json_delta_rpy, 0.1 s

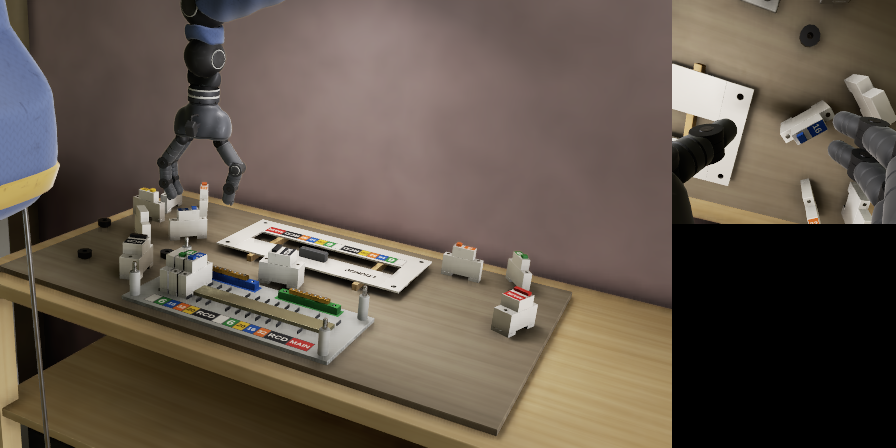R 756 -13 122, -1 0 -100, -17 99 0, 89, tips 0 -56 176, 15 56 178, -15 55 178. Base. Camera -533 -772 598, 89 32 -33, 37 -93 8

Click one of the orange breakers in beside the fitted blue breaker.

{"arm": {"position": {"x": 21.6, "y": 13.1, "z": 0.4}, "rotation": {"roll": 0.2, "pitch": 0.0, "yaw": -8.8}, "grip": 0.58}}
